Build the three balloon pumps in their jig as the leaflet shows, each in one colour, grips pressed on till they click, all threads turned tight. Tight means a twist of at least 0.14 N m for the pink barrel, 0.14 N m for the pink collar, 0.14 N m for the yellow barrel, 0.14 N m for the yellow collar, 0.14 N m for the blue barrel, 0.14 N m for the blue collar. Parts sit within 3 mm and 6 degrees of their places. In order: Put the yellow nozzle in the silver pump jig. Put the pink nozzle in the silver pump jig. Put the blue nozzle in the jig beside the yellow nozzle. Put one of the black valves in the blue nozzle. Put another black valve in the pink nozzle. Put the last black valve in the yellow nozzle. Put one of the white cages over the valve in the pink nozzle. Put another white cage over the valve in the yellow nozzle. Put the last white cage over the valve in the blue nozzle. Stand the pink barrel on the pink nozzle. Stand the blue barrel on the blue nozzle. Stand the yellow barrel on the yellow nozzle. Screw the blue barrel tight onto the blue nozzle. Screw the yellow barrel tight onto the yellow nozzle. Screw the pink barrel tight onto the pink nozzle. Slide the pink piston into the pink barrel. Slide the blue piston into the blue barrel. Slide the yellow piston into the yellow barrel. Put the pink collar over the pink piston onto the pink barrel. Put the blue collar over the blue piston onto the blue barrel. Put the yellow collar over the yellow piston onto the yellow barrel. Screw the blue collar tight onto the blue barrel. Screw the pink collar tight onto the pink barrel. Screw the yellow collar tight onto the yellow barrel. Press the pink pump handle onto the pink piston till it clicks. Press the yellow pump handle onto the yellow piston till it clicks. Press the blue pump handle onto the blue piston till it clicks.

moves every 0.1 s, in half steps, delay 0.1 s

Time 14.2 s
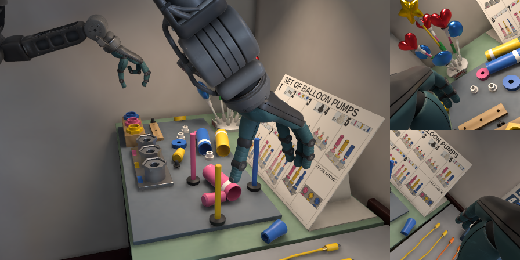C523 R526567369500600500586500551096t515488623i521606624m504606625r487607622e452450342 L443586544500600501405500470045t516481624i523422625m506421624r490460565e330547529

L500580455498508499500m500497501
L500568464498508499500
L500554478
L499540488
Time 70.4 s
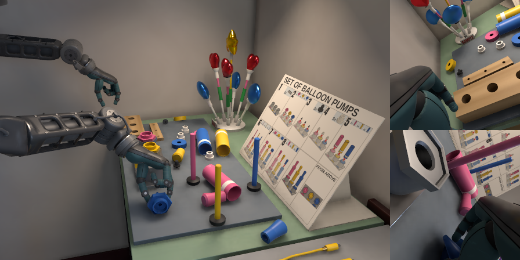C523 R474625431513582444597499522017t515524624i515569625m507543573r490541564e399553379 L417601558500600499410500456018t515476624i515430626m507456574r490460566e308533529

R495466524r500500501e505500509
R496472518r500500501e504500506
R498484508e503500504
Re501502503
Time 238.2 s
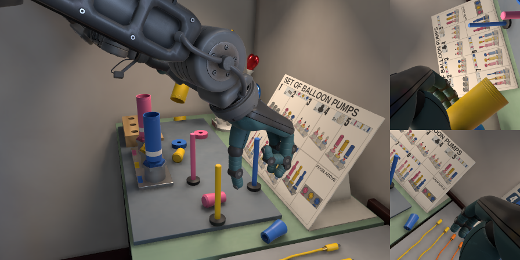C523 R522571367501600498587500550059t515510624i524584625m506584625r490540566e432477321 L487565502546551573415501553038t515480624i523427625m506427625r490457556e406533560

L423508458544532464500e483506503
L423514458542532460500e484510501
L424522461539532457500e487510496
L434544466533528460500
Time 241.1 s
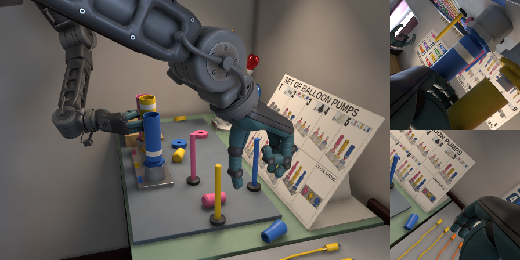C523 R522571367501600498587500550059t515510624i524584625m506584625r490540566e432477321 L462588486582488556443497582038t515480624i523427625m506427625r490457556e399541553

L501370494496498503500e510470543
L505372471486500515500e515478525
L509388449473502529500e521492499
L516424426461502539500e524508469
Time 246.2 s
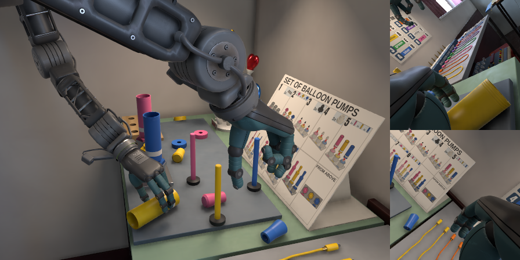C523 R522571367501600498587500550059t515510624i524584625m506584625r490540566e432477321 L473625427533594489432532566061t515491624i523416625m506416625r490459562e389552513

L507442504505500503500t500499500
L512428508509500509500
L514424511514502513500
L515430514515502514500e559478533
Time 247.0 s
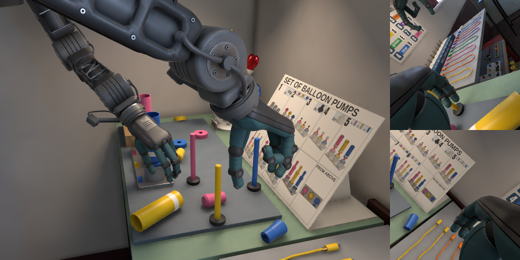C523 R522571367501600498587500550059t515510624i524584625m506584625r490540566e432477321 L477606431523597500430517570059t515490624i523416625m506416625r490460566e403548523

hold
hold
hold
L495516488
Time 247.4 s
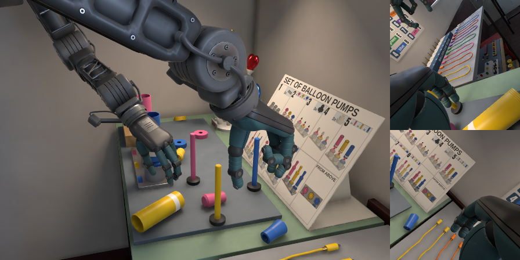C523 R522571367501600498587500550059t515510624i524584625m506584625r490540566e432477321 L477606431522598501430515570059t515490624i523416625m506416625r490460566e403548523

L490530475498498499500
L483544461
L483548458498498499500e494502457
L485548466e508496466
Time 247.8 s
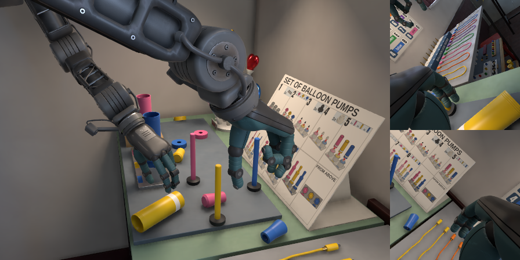C523 R522571367501600498587500550059t515510624i524584625m506584625r490540566e432477321 L475613425522597500429516569059t515490624i523416625m506416625r490460566e401549515

L490546475498500499500e516492477
L493542488e519490485
L496536494e519490489
L500530500e515492492
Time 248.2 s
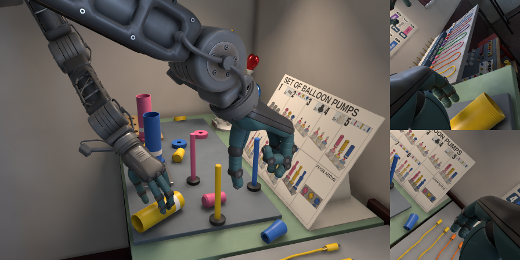C523 R522571367501600498587500550059t515510624i524584625m506584625r490540566e432477321 L473622421523597499429517569059t515490624i523416625m506416625r490460566e405547512

L500522500e512496495
L500512500e506498496
Le503498499
hold
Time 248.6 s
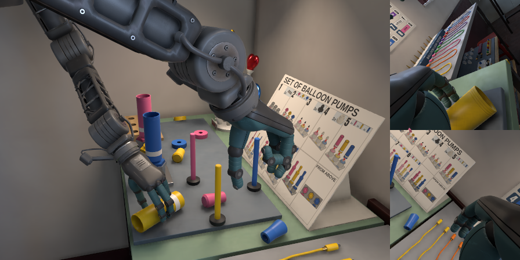C523 R522571367501600498587500550059t515510624i524584625m506584625r490540566e432477321 L473626421523597499429517569059t515490624i523416625m506416625r490460566e406546511

hold
hold
Lt500495500i500505500m500505500
hold
Li500505500m500505500
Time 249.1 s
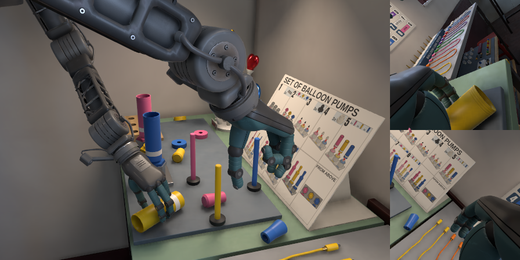C523 R522571367501600498587500550059t515510624i524584625m506584625r490540566e432477321 L473626421523597499429517569054t515488625i523419625m506419625r490460566e406546511

Lt500496500i500505500m500505500
Lt500496500i500505500m500505500
Lt500496500i500505500m500505500
Lt500496500i500505500m500505500
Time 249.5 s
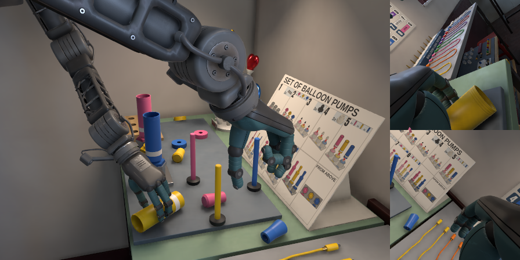C523 R522571367501600498587500550059t515510624i524584625m506584625r490540566e432477321 L473626421523597499429517569043t515483625i523425625m506425625r490460566e406546511

Lt500499500i500501500m500501500
Lt501486498i500506499m500505498r500500499
Lt502473493i499512497m500511496r500500497
Lt503464488i498517495m500516494
Lt503466489r500500497
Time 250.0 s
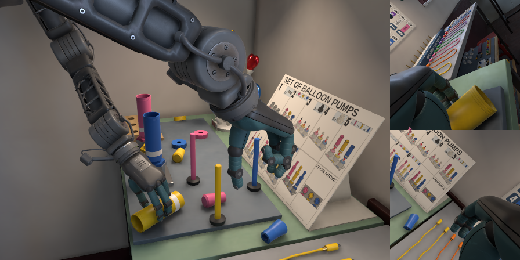C523 R522571367501600498587500550059t515510624i524584625m506584625r490540566e432477321 L473626421523597499429517569038t515480624i524427625m507427625r490460563e406546511

L500488500t503465489i498519495m499518494r500500497
L501470498
L503444499t503465488r500500497
L501418498
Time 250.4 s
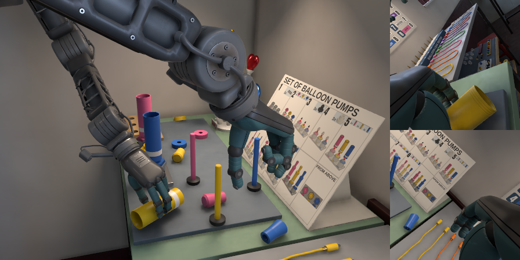C523 R522571367501600498587500550059t515510624i524584625m506584625r490540566e432477321 L473622421523597499429517569038t515480624i523427625m506427625r490460560e407546512

L500396500r500499497e521490539
L500380500e526486537
L502370501e530482530
L501366498r500499499e532482522
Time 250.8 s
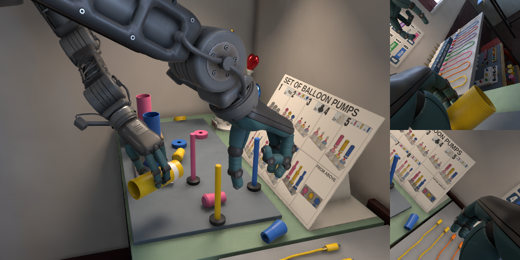C523 R522571367501600498587500550059t515510624i524584625m506584625r490540566e432477321 L473601421523597499429517568038t515480624i523427625m506427625r490459557e410544519

L499366497e533478514
L500366500499500502500e535478506
L498368513494502508500e532476516
L494376530487504518500e525478535
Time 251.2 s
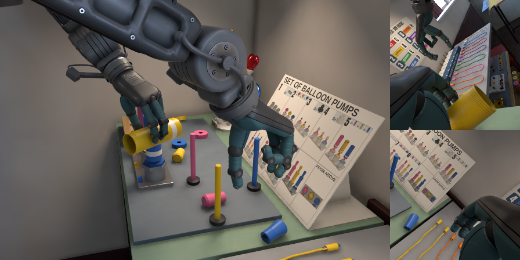C523 R522571367501600498587500550059t515510624i524584625m506584625r490540566e432477321 L473573420522598498429517568038t515480624i523427625m506427625r490458556e416540523

L488402556478508532500
L486442575468512542500
L484478588462514550500
L482498591461514552500
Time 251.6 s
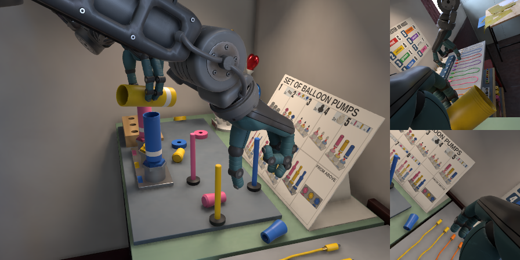C523 R522571367501600498587500550059t515510624i524584625m506584625r490540566e432477321 L469556433494597477430512571038t515480624i523427625m506427625r490458556e416537539

L482504591460514554500
L482506591460514554500
L484508592461514557500
L483510590463514558500
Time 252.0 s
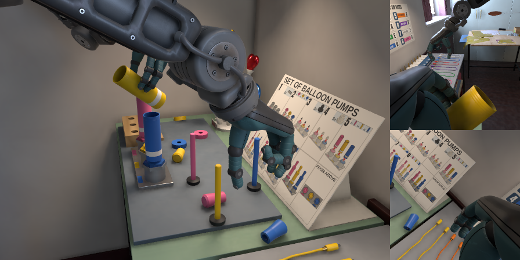C523 R522571367501600498587500550059t515510624i524584625m506584625r490540566e432477321 L464556451458579456434507575038t515480624i523427625m506427625r490458556e407536554

L484510588464514556500
L482510587464514556500
L479514588464514556500
L479522585466514557500
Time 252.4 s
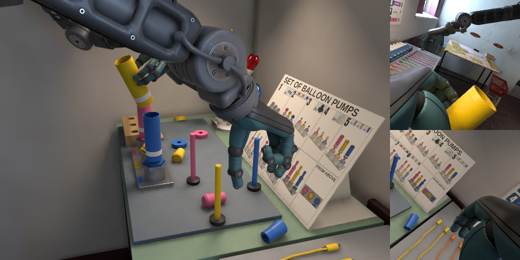C523 R522571367501600498587500550059t515510624i524584625m506584625r490540566e432477321 L459556468429544445440502580038t515480624i523427625m506427625r490458556e401538557

L483550572472512549500
L492592547482508531500
L507616532492504516500
L525610535
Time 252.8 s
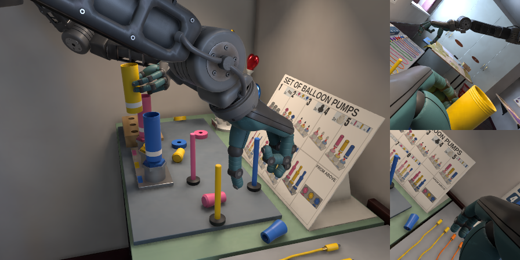C523 R522571367501600498587500550059t515510624i524584625m506584625r490540566e432477321 L456570480419517445444500583038t515480624i523427625m506427625r490458556e401541551

L538590541
L541574540
L529560527
L515548514
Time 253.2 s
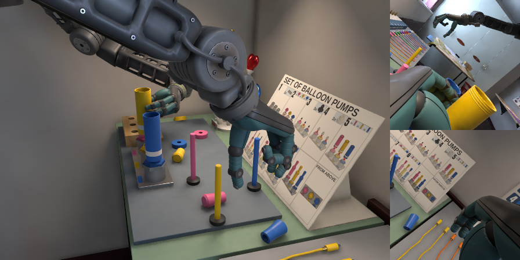C523 R522571367501600498587500550059t515510624i524584625m506584625r490540566e432477321 L463586487418517445444500583038t515480624i523427625m506427625r490458556e413538542

L506534505
hold
hold
hold
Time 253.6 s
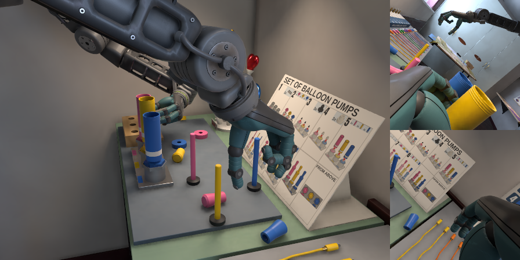C523 R522571367501600498587500550059t515510624i524584625m506584625r490540566e432477321 L464590488418517445444500583038t515480624i523427625m506427625r490458556e416537538

hold
L500510500499498502500
L500520500496496503500
L500522500
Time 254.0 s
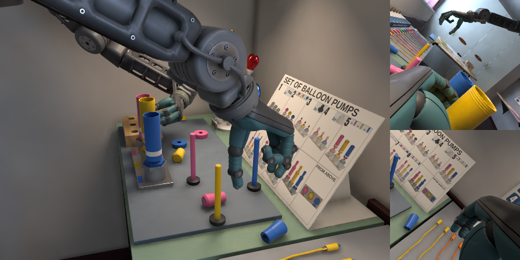C523 R522571367501600498587500550059t515510624i524584625m506584625r490540566e432477321 L464592488419516444443500582038t515480624i523427625m506427625r490458556e418537537

L500516500
L502512501
L500510500
L500506500
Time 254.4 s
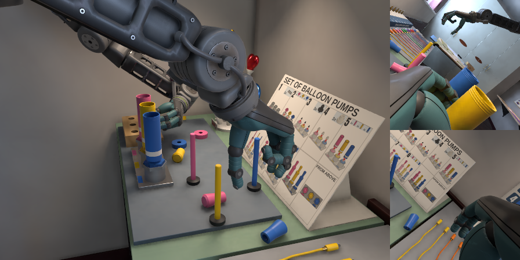C523 R522571367501600498587500550059t515510624i524584625m506584625r490540566e432477321 L464595488419515443442500582038t515480624i523427625m506427625r490458556e421535533

hold
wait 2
L500500500
hold
hold
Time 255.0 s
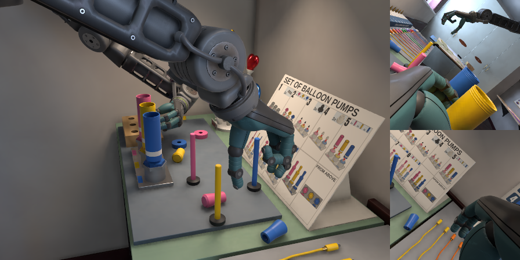C523 R522571367501600498587500550059t515510624i524584625m506584625r490540566e432477321 L464595488419515443443500582038t516480624i524427625m506427625r490458556e422535532

hold
L500500500
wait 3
Lt501474493i499513497m499512496r500499499
Lt500492499i500504500m500504500r500499500
Lt500501500i500499500m500499500r500501500
Lt500503500i500497500m500497500r500501501
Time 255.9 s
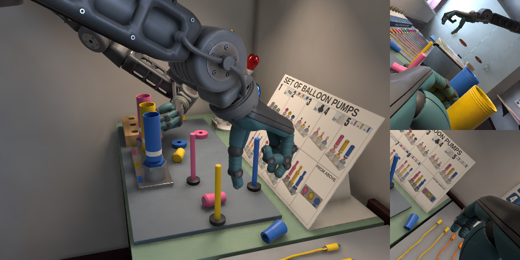C523 R522571367501600498587500550059t515510624i524584625m506584625r490540566e432477321 L464595488419515443442500582040t516482625i524426625m506427625r490457556e421535533

Lt500505500i500495500m500495500
Lt500511499i500488500m500488500r500501505
Lt500508500i500492500m500492500r500501505
Lt500503500i500496500r500501506
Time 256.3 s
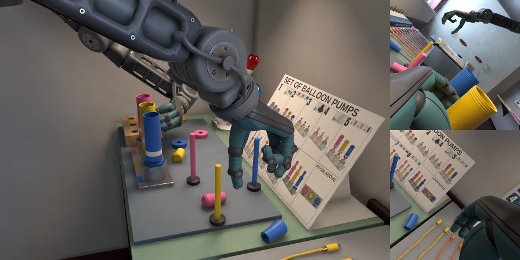C523 R522571367501600498587500550059t515510624i524584625m506584625r490540566e432477321 L464595488419516443442500582060t516491624i524416625m506416625r490459560e421535533

Lr500501505
hold
Lr500500502
hold
Lr500500501
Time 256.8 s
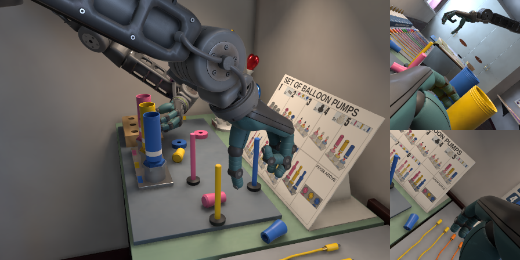C523 R522571367501600498587500550059t515510624i524584625m506584625r490540566e432477321 L464595488419516443442500582060t515491624i524416625m506416625r490460566e421535533

hold
L497500501 B501500500
L492500498 B504499500
L486500497 B507499500
L481500493 B511500500
L478500496 B513500500
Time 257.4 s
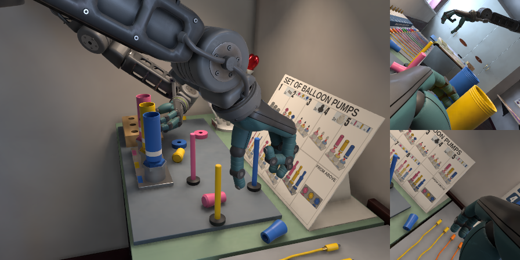C523 R524571367501600498587500550059t515510624i524584625m506584625r490540566e433477321 L464595488419516443443500582060t515491624i524416625m506416625r490460566e420537535

L475500497 B514500500
L478500491 B513500500
L478500496 B512500500
L484500497 B509500500
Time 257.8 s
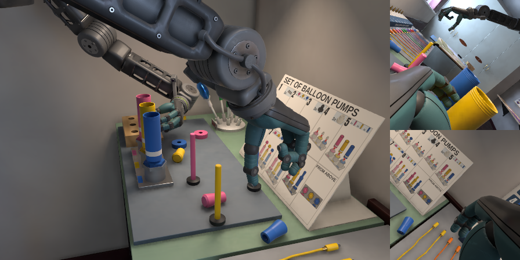C523 R529571369501600498587500550059t515510624i524584625m506584625r490540566e440477323 L464595488419516443443500582060t516491624i524416625m506416625r490460566e417541542

L490500497 B505500500
hold
L496502498499500502500
hold
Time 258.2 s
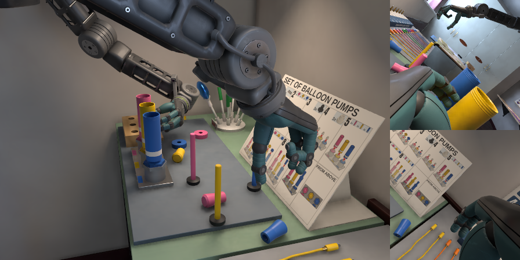C523 R531571369501600498587500550059t515510624i524584625m506584625r490540566e441477324 L465595488419516443443500582060t516491624i524416625m506416625r490460566e417542543

hold
L520490514t499501500i500499500m500499500
L540478522
L559464498
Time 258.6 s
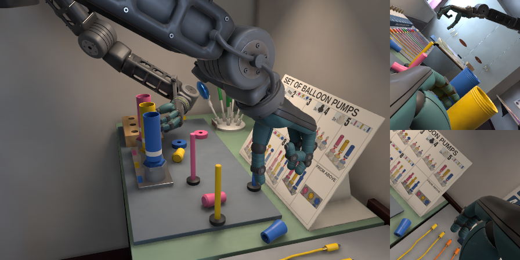C523 R531571369501600498587500550059t515510624i524584625m506584625r490540566e441477324 L465595489419515443443500582060t515491624i524416625m506416625r490460566e418541542

L559458457
L550458411
L540462386
L534464374
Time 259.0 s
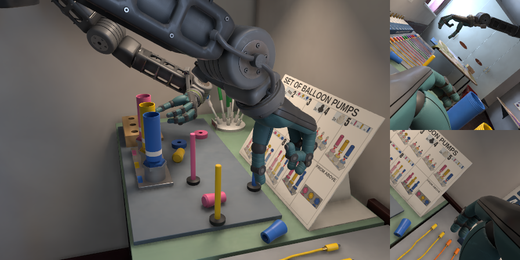C523 R531571369501600498587500550059t515510624i524584625m506584625r490540566e441477324 L477587482419515443442500582061t515491624i524415625m506415625r490460566e427537536

L532460375e532482444
L529444390e526482468
L525424412e518486500
L515398447e500496538
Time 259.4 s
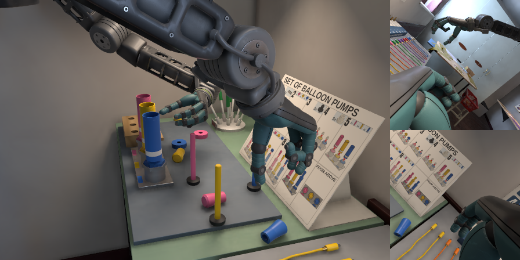C523 R531571369501600498587500550059t515510624i524584625m506584625r490540566e441477324 L484576455419515443443500582061t515491624i524415625m506415625r490460566e434533526

L503376479
L498366499
L498364504
L499364502500500500500e507480546
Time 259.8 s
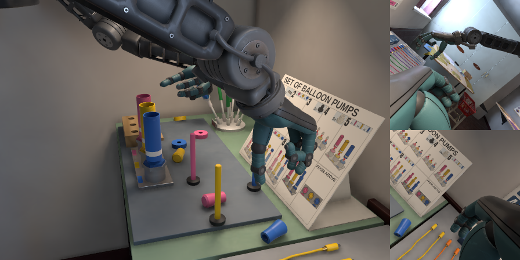C523 R531571369501600498587500550059t515510624i524584625m506584625r490540566e441477324 L485555450419515443443500582061t515491624i524415625m506415625r490460566e432533535

L502364501e515472538
L500364500e521468530
L496378498504500502500
L478450489522502495500
